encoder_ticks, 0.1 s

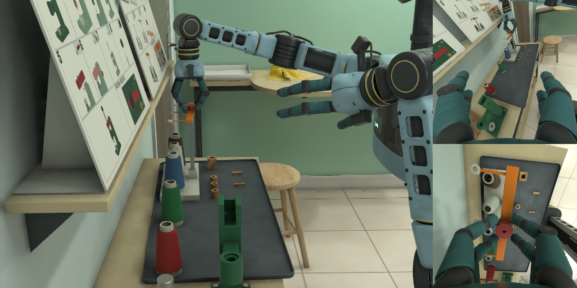R joints 100 44 -82 63 90 -107 -167, 569 -333 248, 0 0 -100, -99 -12 0, 20, tips 19 -18 131, 19 18 131, -19 18 131, -19 -19 131. L joints 24 45 39 138 -68 100 -109, 333 229 383, 48 -77 -42, -87 -39 -29, 112, tips 19 66 131, 19 -66 131, -19 -66 131, -19 66 131. Torso joints 630. Base. Camera 519 1091 621, -1 -94 -33, -100 2 -2
3191,2543,1113,2760,3072,832,144,20,19,-18,131,19,18,131,-19,18,131,-19,-19,131,2318,2558,2497,3617,1279,3184,808,112,19,66,131,19,-66,131,-19,-66,131,-19,66,131,630,0,0,2048

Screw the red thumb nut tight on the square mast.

3191,2544,1113,2760,3072,833,144,17,19,-15,131,19,16,131,-19,15,131,-19,-16,131,2318,2557,2497,3617,1279,3184,808,112,19,66,131,19,-66,131,-19,-66,131,-19,66,131,630,0,0,2048
